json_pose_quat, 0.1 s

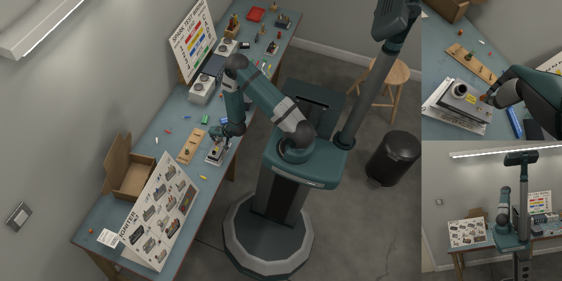R -57 -380 75, -11 -1 -99, -19 -98 4, 0, tips 15 38 124, 16 56 126, 7 44 74. Base. Camera 932 32 1614, -52 -23 -82, -40 92 0
{"arm": {"position": [-0.057, -0.380, 0.075], "rotation": [0.013, 0.994, -0.099, -0.052], "gripper": 0.000, "thumb": [0.015, 0.038, 0.124], "index": [0.016, 0.056, 0.126], "middle": [0.007, 0.044, 0.074]}, "base": [0.000, 0.000, 0.000]}

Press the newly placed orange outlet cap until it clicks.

{"arm": {"position": [-0.057, -0.379, 0.080], "rotation": [0.010, 0.994, -0.098, -0.051], "thumb": [0.015, 0.039, 0.124], "index": [0.016, 0.056, 0.125]}}
